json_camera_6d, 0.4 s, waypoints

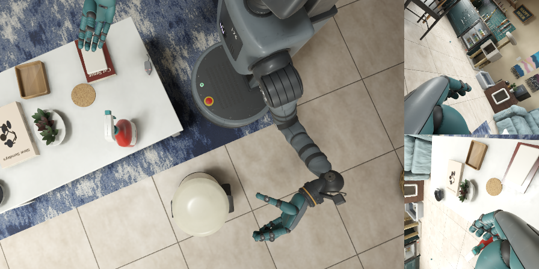R -306 -247 663, -17 98 -5, -54 -6 84, 70, tips 15 5 125, 21 89 126, 4 89 125, -12 90 122, -28 92 108. L 158 228 698, -100 -4 4, 3 -100 -7, 96, tips 15 12 123, 21 -106 124, 4 -106 125, -13 -107 122, -28 -104 102. Camera 1465, 2 -7 -100
{"right": {"position": [-0.306, -0.247, 0.663], "rotation": [-0.823, -0.170, -0.542, -0.541, -0.055, 0.839], "gripper": 0.070, "thumb": [0.015, 0.005, 0.125], "index": [0.021, 0.089, 0.126], "middle": [0.004, 0.089, 0.125], "ring": [-0.012, 0.090, 0.122], "little": [-0.028, 0.092, 0.108]}, "left": {"position": [0.158, 0.228, 0.698], "rotation": [-0.045, 0.066, -0.997, 0.034, -0.997, -0.067], "gripper": 0.096, "thumb": [0.015, 0.012, 0.123], "index": [0.021, -0.106, 0.124], "middle": [0.004, -0.106, 0.125], "ring": [-0.013, -0.107, 0.122], "little": [-0.028, -0.104, 0.102]}}

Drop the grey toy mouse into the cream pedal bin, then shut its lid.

{"right": {"position": [-0.301, -0.266, 0.685], "rotation": [-0.921, -0.280, -0.271, -0.202, -0.251, 0.947], "gripper": 0.070, "thumb": [0.015, 0.005, 0.125], "index": [0.021, 0.089, 0.126], "middle": [0.004, 0.090, 0.125], "ring": [-0.013, 0.091, 0.122], "little": [-0.027, 0.093, 0.108]}, "left": {"position": [0.166, 0.254, 0.726], "rotation": [-0.181, -0.019, -0.983, -0.011, -1.000, 0.021], "gripper": 0.096, "thumb": [0.015, 0.012, 0.123], "index": [0.021, -0.106, 0.124], "middle": [0.004, -0.106, 0.125], "ring": [-0.013, -0.107, 0.122], "little": [-0.028, -0.104, 0.102]}}
